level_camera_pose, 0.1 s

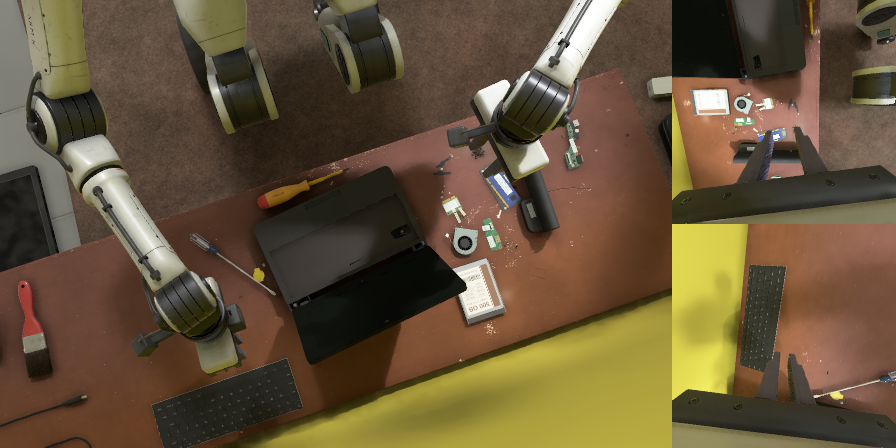R -163 1040 -55, 10 96 -28, -32 29 90, 15. L 238 971 249, 0 100 0, -42 0 91, 39. Camera 1523, 0 99 14, 100 0 0
R459760236510596472468529590015 L560743312500600500458500591039

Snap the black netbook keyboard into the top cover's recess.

R455760224511594467470534589015
